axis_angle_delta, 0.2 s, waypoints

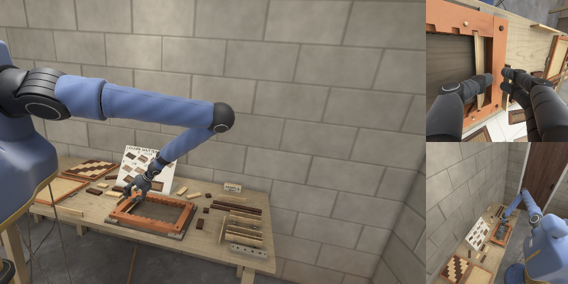R 428 -385 96, 21 54 -82, 31 76 58, 13, tips 0 -19 176, 15 17 178, -15 17 178. Base. Camera -637 -641 790, 94 -18 -29, -16 -98 9

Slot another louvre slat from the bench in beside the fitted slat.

position: 4.2 2.8 0.1; rotation: -0.93 0.37 0.04 18.0; thumb: 0.0 0.0 0.0; middle: 0.0 0.0 0.0
base: 0.0 0.0 0.0
